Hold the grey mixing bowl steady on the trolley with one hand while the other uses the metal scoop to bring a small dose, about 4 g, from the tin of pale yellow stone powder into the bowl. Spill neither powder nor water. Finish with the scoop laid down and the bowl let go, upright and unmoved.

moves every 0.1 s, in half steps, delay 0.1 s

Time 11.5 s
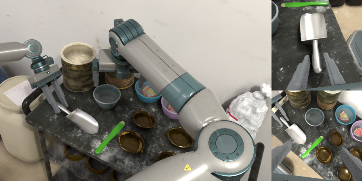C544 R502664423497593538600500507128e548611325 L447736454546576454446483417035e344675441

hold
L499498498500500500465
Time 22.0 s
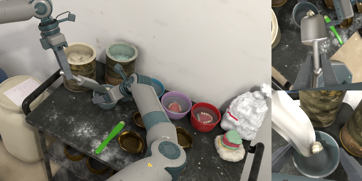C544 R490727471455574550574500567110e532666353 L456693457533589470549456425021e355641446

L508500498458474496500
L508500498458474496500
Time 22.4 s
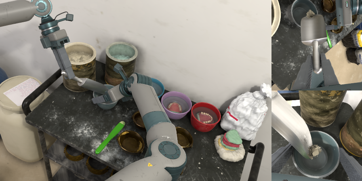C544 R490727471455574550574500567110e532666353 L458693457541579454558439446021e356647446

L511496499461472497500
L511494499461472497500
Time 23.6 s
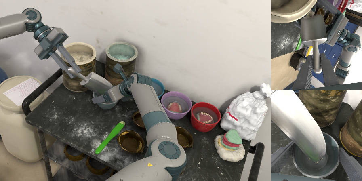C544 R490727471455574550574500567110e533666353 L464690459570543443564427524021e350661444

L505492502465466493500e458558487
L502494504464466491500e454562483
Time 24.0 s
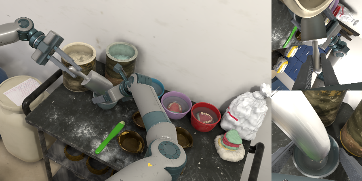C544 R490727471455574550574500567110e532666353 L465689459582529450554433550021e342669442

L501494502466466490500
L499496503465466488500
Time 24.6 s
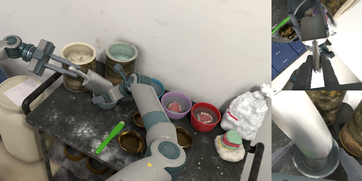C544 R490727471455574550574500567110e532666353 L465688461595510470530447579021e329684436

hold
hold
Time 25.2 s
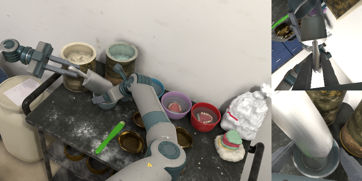C544 R490727471455574550574500567110e532666353 L465688461596508474526451583021e327686434

hold
hold
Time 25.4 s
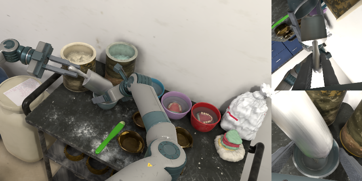C544 R490727471455574550574500567110e532666353 L465688461596508474526451583021e327686434

L497494495507504496500
L492490493514508493500
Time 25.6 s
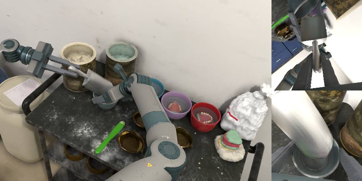C544 R490727471455574550574500567110e532666353 L465688461596508474526450583021e327686434

L488484490524514490500
R499498498500500500518 L483482488532518489500
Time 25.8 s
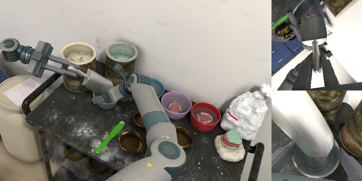C544 R490727471455574550574500567110e532666353 L464687461596507472527446580021e327687434

L480482487538522486500
R501496497 L480484487539524485500
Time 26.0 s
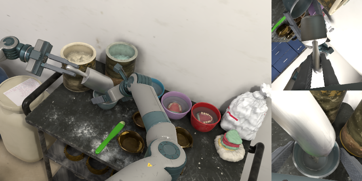C544 R490727471455574550574500567128e532666353 L463686460594507468530438573021e328687434

R507486492e504488498 L480486487541524484500
R516472483502500499500 L481488489542524486500
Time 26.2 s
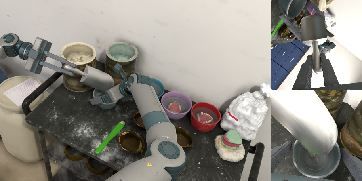C544 R490727471455574550574500567128e532666353 L461685459592507462532429563021e330687434

R530450465 L480490492542524486500
R541430451 L480490492542524486500
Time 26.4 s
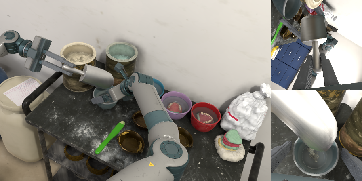C544 R492724469455574550575500567128e535663351 L459684458589509456533419549021e332687435

R551412440500502500500 L480496492541524484500
R550404433497504499500 L480500492541524484500
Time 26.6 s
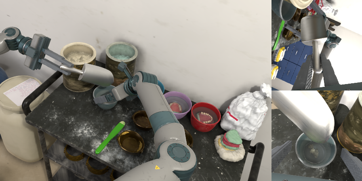C544 R495719466456574550575499567128e537661349 L458684458587511452533414540021e334686436

R538400428492514497500e549432440 L480506492542524486500
R524400426487522495500e543410446 L482508491542524486500
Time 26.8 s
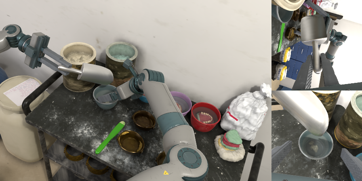C544 R500711460457575551576500565128e542657343 L456684457584513447531409527021e336686436

R511400423483532493500e534400452 L480510492542524486500
R503402420480536492500e525402459 L479512493540524487500
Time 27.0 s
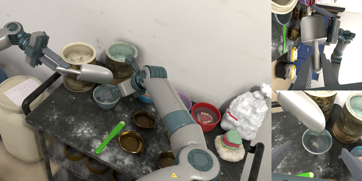C544 R502701453463578551582501558128e548646336 L454685457580517443528405510021e339684437

R499400420479540493500e515400466 L480512492539524485500
R499400420479542493500 L480514492541526484500
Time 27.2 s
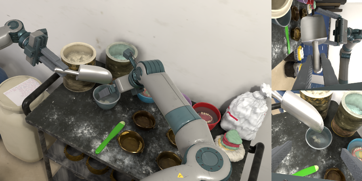C544 R502695448469581550586502551128e549642334 L453686457577520440526403501021e340684437

R501400420478542491500 L483516493542526486500
R501400420478542491500 L483518493542524486500
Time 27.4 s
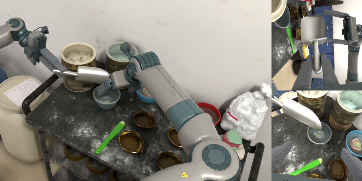C544 R502685440479585548593502537128e551629329 L451688456573525436520403484021e343682438

R500400418478540491500 L485522492542524486500
R499402420478540491500e483408488 L487524491541524484500
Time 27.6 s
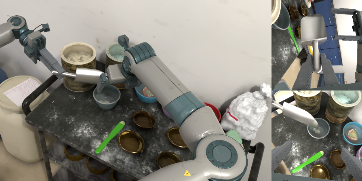C544 R502677434486588545597502525128e550622327 L450690455570530435515405471021e344681439

R500414431480534492500 L488524493539524485500
R498434445484528494500 L488524493540524487500
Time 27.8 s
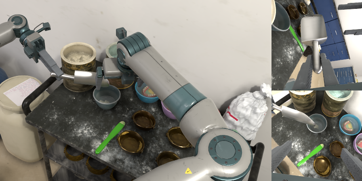C544 R502669428493591542599501515128e549615326 L449692455566535434508409460021e345681439

R499458465 L488524493542524486500e509486505
L488524493542524486500e504486505
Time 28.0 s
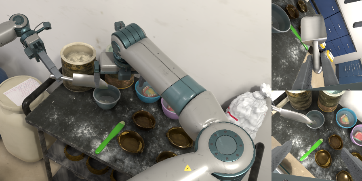C544 R502665424497592539600500509128e548611325 L448694454563541434502414449021e346680439

L488524493541524484500
L488526495541524484500
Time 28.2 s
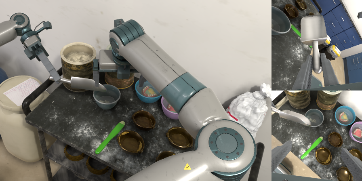C544 R502664423497592538600500508128e548610325 L447696454561545435497419441021e345679439

L490528494541524484500
L494532492540524487500
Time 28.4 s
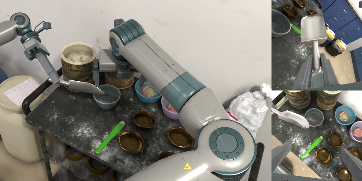C544 R502664423497593538600500508128e548610325 L446699454558551437487429431021e345679440

L496534491540524487500
L497536490540524487500
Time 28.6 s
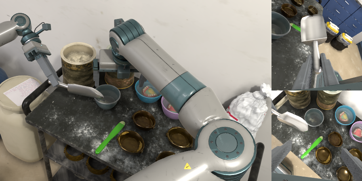C544 R502664423497593538600500508128e548610325 L446701453556555438481436426021e345679440

L497536490541524484500
L498534492541524484500
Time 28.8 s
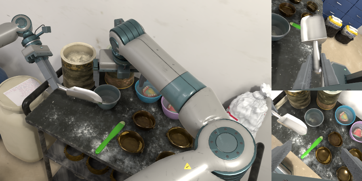C544 R502664423497593538600500508128e548610325 L446705453554560441474445420021e344679439

L497534495541524484500
L501534497541524484500
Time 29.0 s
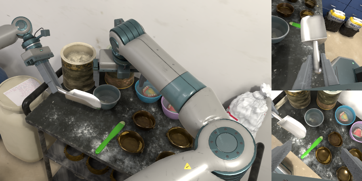C544 R502664423497593538600500508128e548610325 L446708452552566446464459416021e343681439

L504536503541524484500
L507536505539524485500e497504499
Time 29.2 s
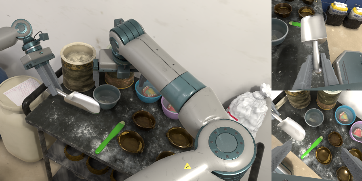C544 R502664423497593538600500508128e548610325 L446711452552569449458468415021e343681439

L509540509536522487500
L508550507532518489500
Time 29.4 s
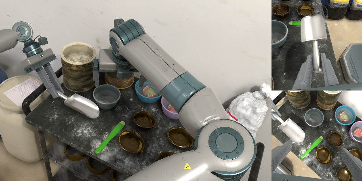C544 R502664423497593538600500508128e548610325 L447714453551572454452480415021e342682438

L504568505522512491500
L501586502
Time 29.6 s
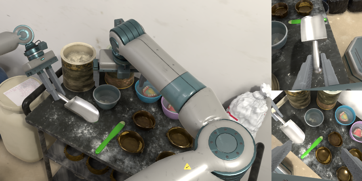C544 R502664423497593538600500508128e548610325 L448720454551575458446490416021e341684438

L500586500
L499574498
